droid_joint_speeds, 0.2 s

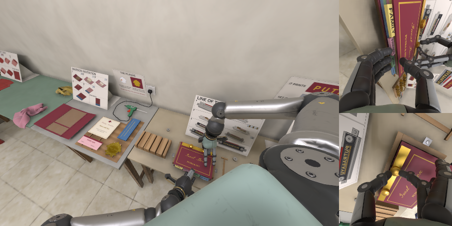R joints 64 78 -92 124 -69 -20 -28, 335 -375 86, 0 0 -100, -94 35 0, 14, tips 0 -17 144, 23 89 139, 0 14 145, -23 91 139. L joints 34 12 -113 108 27 -48 -147, 258 -231 67, 37 -72 -58, 26 -52 81, 16, tips 0 18 144, 23 -16 146, 0 -16 147, -23 -16 146. Torso joints 829. Base. Head -26 46. Camera 124 -37 757, 62 -30 -72, -44 -90 0

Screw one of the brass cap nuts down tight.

[0.03, -0.02, -0.01, -0.01, -0.04, 0.02, 2.03, 0.89, 0.000, 0.000, 0.000, 0.000, 0.007, -0.003, 0.000, 0.000, 0.000, 0.000, 0.006, -0.003, 0.00, 0.00, 0.00, 0.00, -0.01, 0.00, 0.00, 0.87, 0.000, 0.000, 0.000, 0.000, 0.000, 0.000, 0.000, 0.000, 0.000, 0.000, 0.000, 0.000, -0.001, 0.000, 0.000, 0.00, 0.00, 0.00]
